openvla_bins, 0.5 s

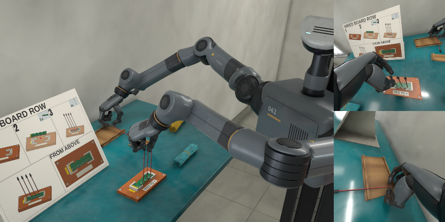R -240 62 1604, 4 96 28, -93 14 -33, 6, tips 17 30 108, 25 62 109, 6 44 75, -13 41 67. L -73 117 1182, 4 75 66, 100 0 -6, 5, tips 17 -30 123, 25 -60 125, 6 -44 68, -13 -42 60. Camera 764, 5 -90 -42

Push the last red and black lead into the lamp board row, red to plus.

128 128 128 128 128 128 0 128 132 128 128 121 128 128 128 128 128 128 128 128 128 128 128 128 128 14 128 127 128 128 127 128 128 128 132 128 129 131
